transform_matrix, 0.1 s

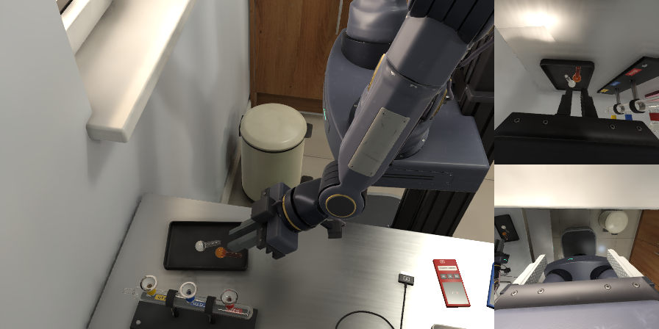R 377 3 388, 0 0 -100, 0 -100 0, 110. L 339 426 61, 72 0 -70, 0 100 0, 15. Camera 276 886 777, 6 -66 -75, -100 -9 -1
right matrix: 1.000 -0.001 -0.002 0.377 -0.001 -1.000 -0.002 0.003 -0.002 0.002 -1.000 0.388; gripper: 0.110
left matrix: -0.697 0.002 0.717 0.339 0.000 1.000 -0.002 0.426 -0.717 -0.002 -0.697 0.061; gripper: 0.015

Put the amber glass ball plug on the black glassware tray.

right matrix: 1.000 -0.001 -0.001 0.377 -0.001 -1.000 -0.001 0.003 -0.001 0.001 -1.000 0.388
left matrix: -0.697 0.002 0.717 0.334 -0.001 1.000 -0.003 0.426 -0.717 -0.003 -0.697 0.099; gripper: 0.050
